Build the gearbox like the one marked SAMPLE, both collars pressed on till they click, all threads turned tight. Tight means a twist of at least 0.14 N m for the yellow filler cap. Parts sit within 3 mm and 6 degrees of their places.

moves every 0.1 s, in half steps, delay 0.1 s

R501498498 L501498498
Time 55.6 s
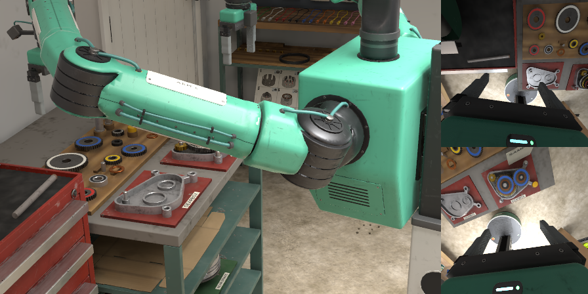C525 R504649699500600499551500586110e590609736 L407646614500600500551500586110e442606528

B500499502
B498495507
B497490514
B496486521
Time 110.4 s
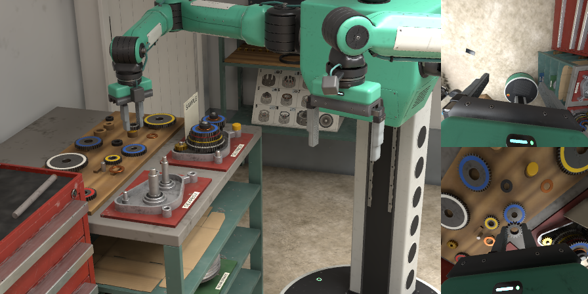C525 R434698702500600501577499563031e454641794 L550646544500600500418500557110e637606571

R546480412e455486416 Le496502499
R547480410
R545480409
R547482410
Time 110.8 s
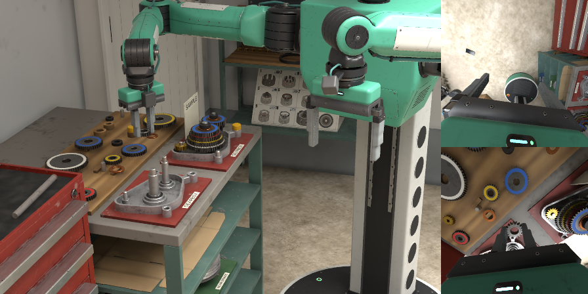C525 R443694682500600500577500563031e445638776 L550646544500600500418500557110e637606571

R546480412
R545484416
R543490422
R533500440
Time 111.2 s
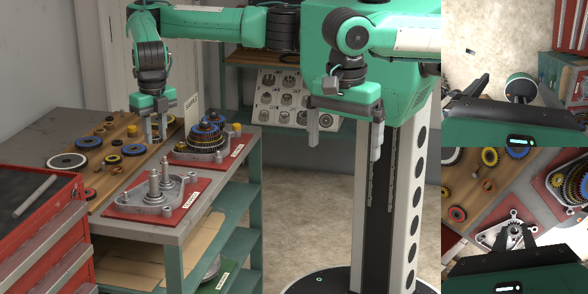C525 R453691663500600500578500563031e439636756 L550647543500600500418500557110e638606571

R523512460
R512514481e498500473
R505512496e499498492
hold
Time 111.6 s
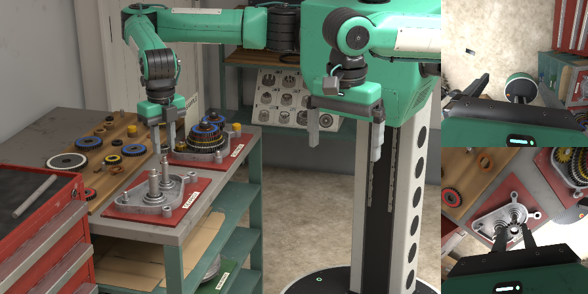C525 R458693653500600500577500563031e437636745 L550646543500600500418500557110e638606571

hold
hold
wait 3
R500500503
hold
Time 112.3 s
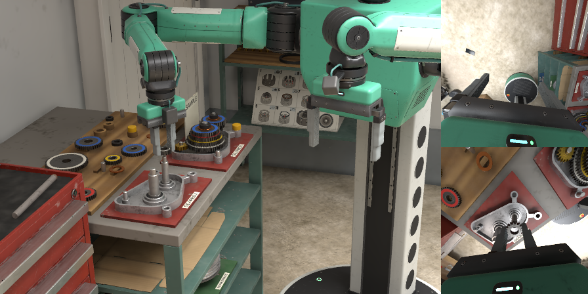C525 R458694653500600500577500563031e437636745 L550646543500600500418500557110e638606571

hold
hold
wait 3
R503510502
R502522501
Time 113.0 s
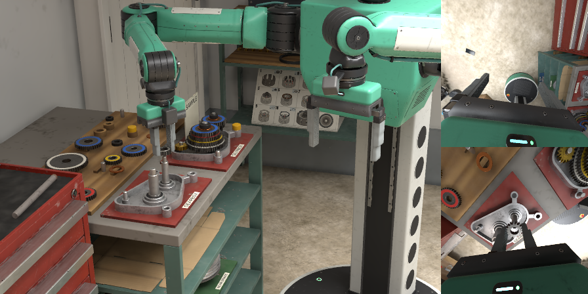C525 R458694653500600500578500563031e437636745 L550646543500600500418500557110e638606571

R502524501
R502518501
R503514500
R502516501
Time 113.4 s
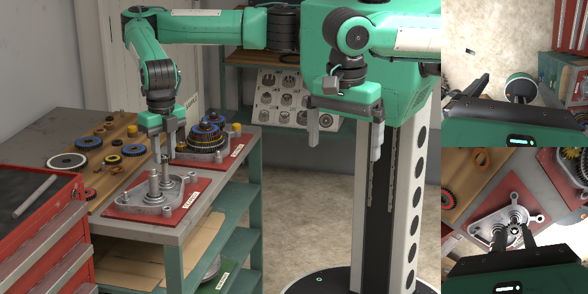C525 R458700653500600500578500563031e437638745 L550646543500600500418500557110e638606571

R502530501
R502544501
R502546501
R502538501
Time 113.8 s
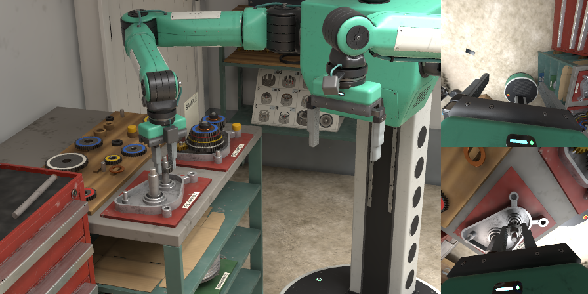C525 R458708653500600500578500563031e437640744 L550646543500600500418500557110e638606571

R503526502
R502514501
hold
hold
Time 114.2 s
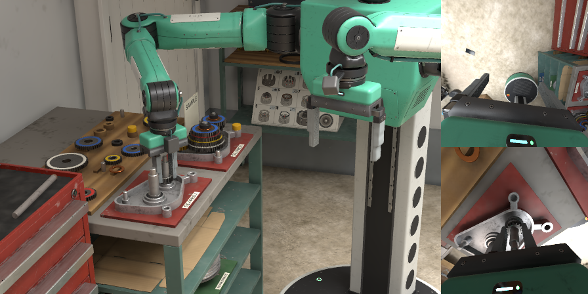C525 R458712653500600500578500563031e437643744 L550646543500600500418500557110e638606571

hold
R502502501500500500510
R502502501500500500507
hold
hold
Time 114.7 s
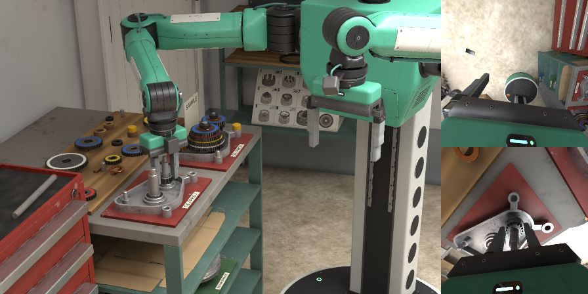C525 R458713653500600500578500563038e437643744 L550647543500600500418500557110e638606571

R502488501
R502472501
R502450501e498480499
R502422501e500468503
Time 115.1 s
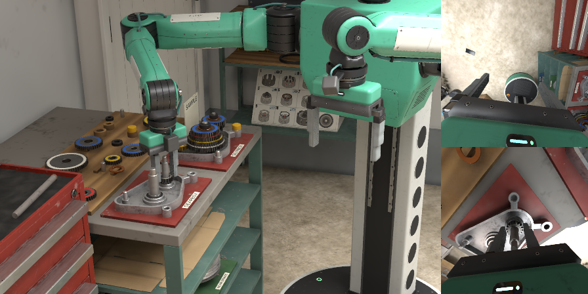C525 R458711653500600500578500563038e437642744 L550646543500600500418500557110e638606571

R490414507
R464426521
R438450533
R419480542
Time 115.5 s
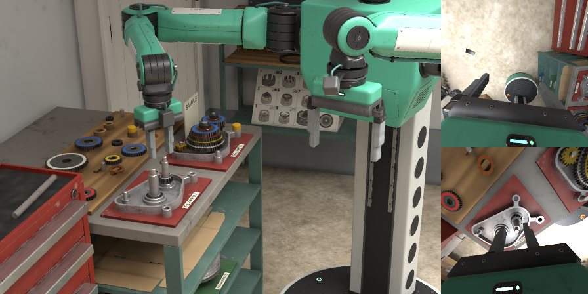C525 R454694655500600500577500563038e437636748 L550647543500600500418500557110e638606571

R410502543500500500540
R409510545500500500540
R412516544502500501540
R412520544502500501540e506500525
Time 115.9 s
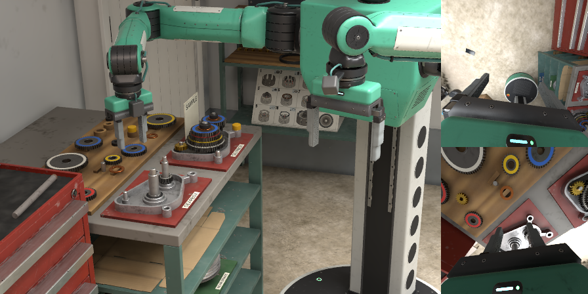C525 R437693663500600500577500563053e439637758 L550646544500600500418500557110e638606571

R410522543500500500528
R410520543
R412522544
R412522544
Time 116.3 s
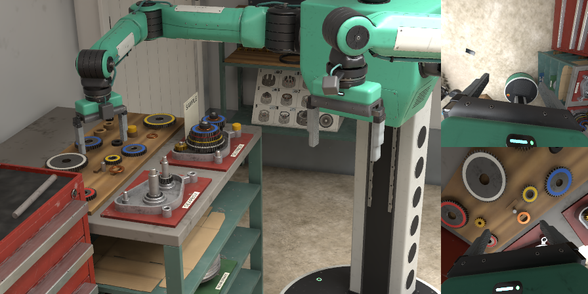C525 R415698673501600500577499563110e440638764 L550646543500600500418500557110e638606571

R416524542500500503500
R420524540
R436526532
R456528522
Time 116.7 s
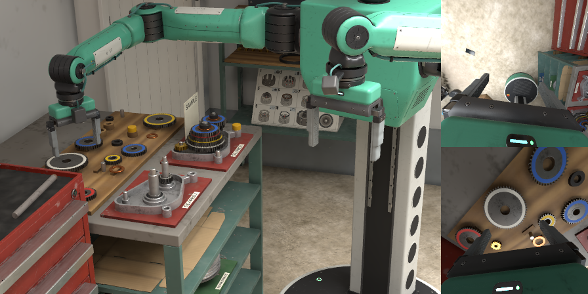C525 R398703682501600500577500563110e441640765 L550646544500600500418500557110e638606571

R476524512
R492516504
R502508501
hold
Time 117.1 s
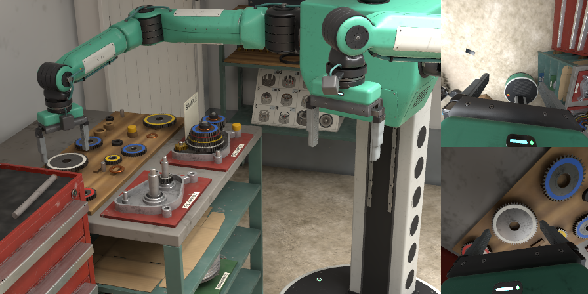C525 R388709686500600500578500563110e440642764 L550646544500600500418500557110e638606571

hold
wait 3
R504496498
hold
R503496500
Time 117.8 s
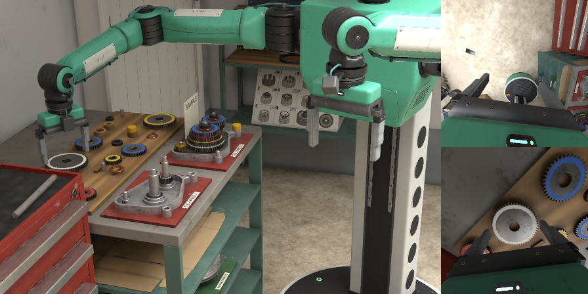C525 R389710686500600500578500563110e440642764 L550646544500600500418500557110e638606571

hold
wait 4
R503502500
R503506500
R504508501
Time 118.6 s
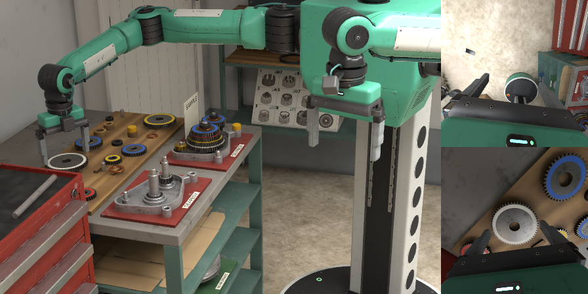C525 R389711685500600500578500563110e440642764 L550646544500600500418500557110e638606571

R503506502
R502506501
R502506501
R503506500
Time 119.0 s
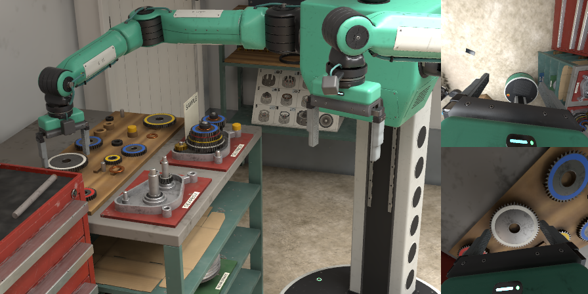C525 R389713685500600500578500563110e440643763 L550646544500600500418500557110e638606571

R503508500
R503508500
R502504501
R503500502
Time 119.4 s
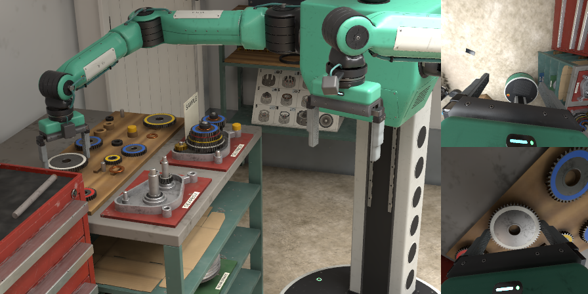C525 R389715685500600500578500563110e440643763 L550646544500600500418500557110e638606571

hold
hold
R503498500
R503498500500500500460
R503498500500500500460
